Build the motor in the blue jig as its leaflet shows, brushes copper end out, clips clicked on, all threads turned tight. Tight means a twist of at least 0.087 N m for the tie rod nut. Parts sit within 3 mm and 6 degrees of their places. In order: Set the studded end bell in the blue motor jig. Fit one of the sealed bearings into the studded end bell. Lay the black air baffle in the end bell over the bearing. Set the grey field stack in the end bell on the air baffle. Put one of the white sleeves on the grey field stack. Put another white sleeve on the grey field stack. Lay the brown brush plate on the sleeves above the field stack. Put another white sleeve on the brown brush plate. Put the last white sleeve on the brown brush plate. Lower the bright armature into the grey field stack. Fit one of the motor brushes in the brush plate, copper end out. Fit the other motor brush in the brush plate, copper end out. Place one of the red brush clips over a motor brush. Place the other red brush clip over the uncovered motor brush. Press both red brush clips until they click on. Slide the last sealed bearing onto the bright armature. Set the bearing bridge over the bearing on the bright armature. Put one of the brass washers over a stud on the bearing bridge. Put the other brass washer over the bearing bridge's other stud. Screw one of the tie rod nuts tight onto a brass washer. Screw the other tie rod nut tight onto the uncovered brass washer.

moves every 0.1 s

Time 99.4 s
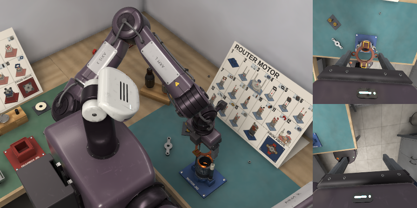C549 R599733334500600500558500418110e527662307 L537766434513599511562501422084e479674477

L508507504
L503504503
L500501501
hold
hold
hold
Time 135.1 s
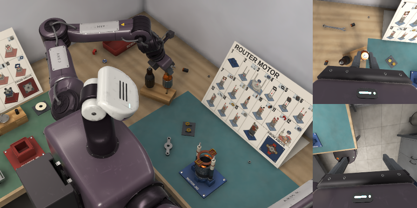C549 R598732335500600500558500418110e527662307 L511773532535590527561500421024e413707508

L515481469
L519482459e524479501
L520482453
L519482451
L518482450e533474495
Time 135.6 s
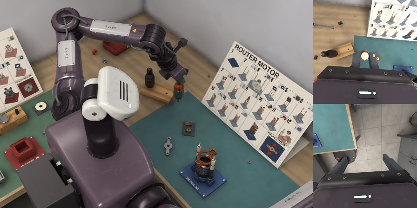C549 R599733334500600500558500418110e527662307 L522763507535590527561500421024e425698508

L515482449e532463488
L512482448e531461483
L507483448e528463480
L504483448e526466477
L501482448e523467474
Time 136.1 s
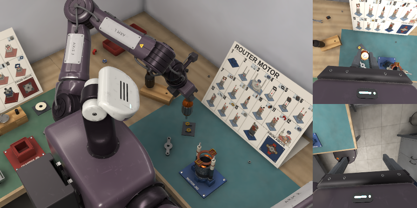C549 R599733334500600500558500418110e527662307 L527755478535590527561500421024e441678499

L498482448e519467470
L496482448e519472471
L494483448e519479474
L492484451e518483475
L492485456500499499500e515485476
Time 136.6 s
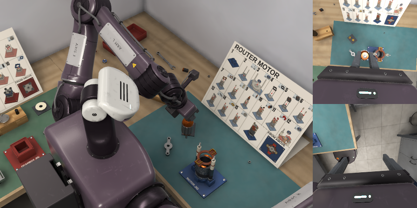C549 R599733334500600500558500418110e527662307 L524746450535590527561501421024e450663484

L494488468e510489481
L495492480
L497494491
hold
hold
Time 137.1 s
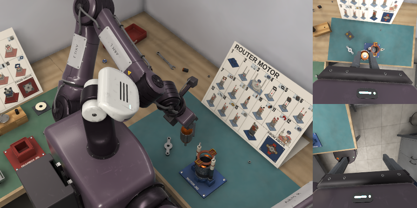C549 R599733334500600500558500418110e527662308 L523744443535590528562500421024e453660478

hold
L503498498
L509498495
L515498493
L520497491
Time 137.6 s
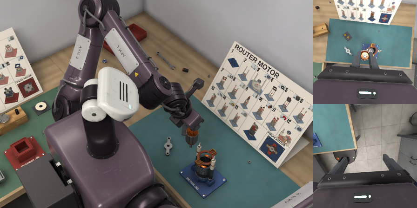C549 R599733334500600500558500418110e527662307 L529744440535590528562500421024e457660476

L522497491
L522498491
L519501492
L516503493499501499500
L509508495e512503494
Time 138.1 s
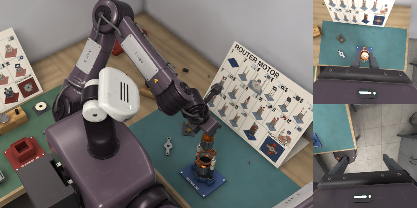C549 R599733334500600500558500418110e527662307 L541746436535590526561499421024e467661470

L502511498500500500500e510503495
L498512500e509504497
L498510500e507504499
L498508500e506503500
L497505500e504502499
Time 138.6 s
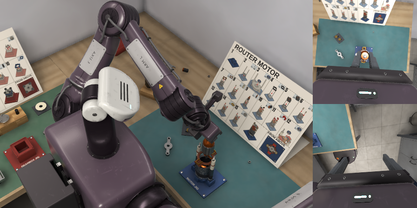C549 R599733334500600500558500418110e527662307 L541753436535590527561500421024e471662469

hold
hold
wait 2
L499498500
L499500500
L498503500
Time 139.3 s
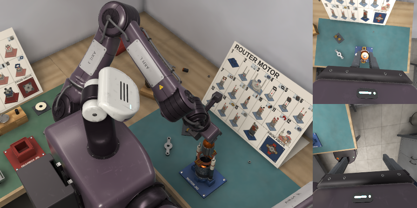C549 R599733334500600500558500418110e527662307 L541754436535590527561500421024e471663469

L497504500
L497503500
L498502500
L498503500
L498503499
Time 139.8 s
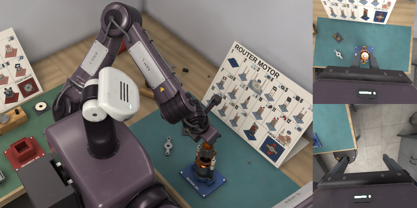C549 R599733334500600500558500418110e527662307 L541757436535590527561500421024e473664469

L498503500
L498503500
L498503500
L498503500
L498503500
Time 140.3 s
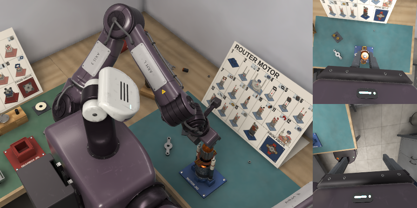C549 R599733334500600500558500418110e527662307 L541760436535590527561500421024e474665469

L498503500
L498503500
L498503500
L498503500
L498503500
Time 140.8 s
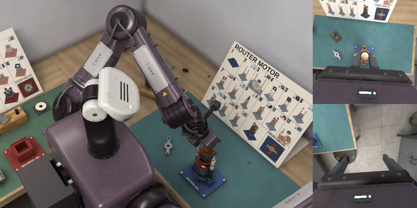C549 R599733334500600500558500418110e527662307 L541763436535590527561500421024e476666469

L498503500
L498503500
L498504500
L499505501
L499504501
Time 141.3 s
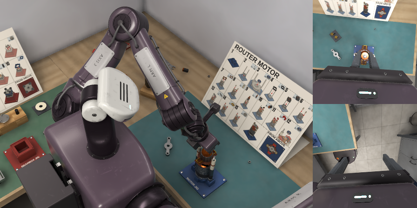C549 R599733334500600500558500418110e527662307 L541766435535590527561500421024e478668469

L498503500
L498503500
L498503500
L498503500
L498503500
